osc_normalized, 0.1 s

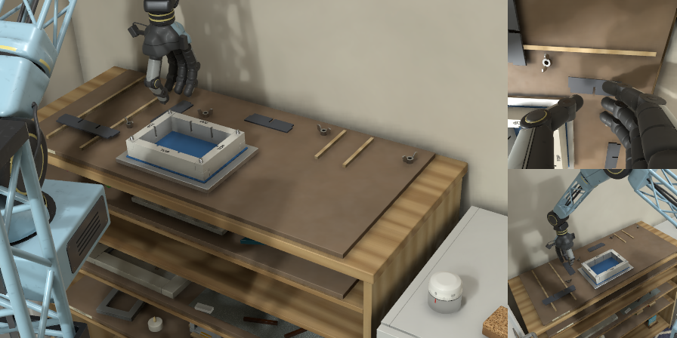R 838 22 81, 0 0 -100, 94 -34 0, 30, tips 0 -28 176, 30 25 178, 0 26 179, -30 25 178. Camera -851 -687 1010, 80 25 -54, 25 -97 -6

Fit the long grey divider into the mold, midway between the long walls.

[-0.002, -0.026, 0.074, 0.000, 0.000, 0.028, 0.60, 0.000, 0.000, 0.000, 0.000, 0.000, 0.000, 0.000, 0.000, 0.000, 0.000, 0.000, 0.000]
